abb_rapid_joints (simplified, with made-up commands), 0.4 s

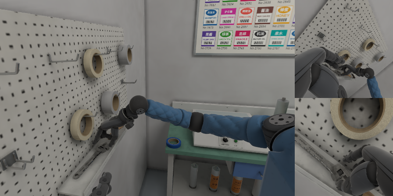R joints 68 41 -46 93 44 -80 34, 632 -279 348, 14 -1 -99, 99 2 14, 14, tips 17 39 124, 29 105 124, 6 34 78, -17 93 119. L joints 40 41 -9 133 86 -57 83, 389 102 542, -18 -98 -13, -98 18 -3, 96, tips 17 13 122, 29 -106 123, 6 -107 125, -18 -107 121. Torso joints 491. Camera 334 275 762, 22 -92 -33, -97 -23 -1
T_ROB_R: MoveAbsJ [67.7,41.3,-46.2,92.6,44.1,-80.1,34.3], v10, fine, tool0;
T_ROB_R: g_MoveTo 14.4;
T_ROB_R: Set_thumb [17.1,38.5,123.6];
T_ROB_R: Set_index [29.0,105.1,123.7];
T_ROB_R: Set_middle [5.6,33.8,77.7];
T_ROB_R: Set_ring [-16.7,92.5,119.4];
T_ROB_L: MoveAbsJ [40.4,41.3,-8.8,133.4,86.1,-57.2,83.2], v10, fine, tool0;
T_ROB_L: g_MoveTo 96.0;
T_ROB_L: Set_thumb [16.8,12.6,122.0];
T_ROB_L: Set_index [29.1,-105.9,123.5];
T_ROB_L: Set_middle [5.6,-106.9,124.6];
T_ROB_L: Set_ring [-18.0,-107.0,121.0];
Set_torso [491.0];

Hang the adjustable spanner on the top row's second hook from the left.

T_ROB_R: MoveAbsJ [68.7,39.8,-46.7,88.9,45.7,-81.0,32.5], v40, fine, tool0;
T_ROB_R: g_MoveTo 15.1;
T_ROB_R: Set_thumb [17.1,38.7,124.0];
T_ROB_R: Set_index [29.0,109.1,121.8];
T_ROB_R: Set_middle [5.6,35.4,73.5];
T_ROB_R: Set_ring [-16.9,97.7,121.1];
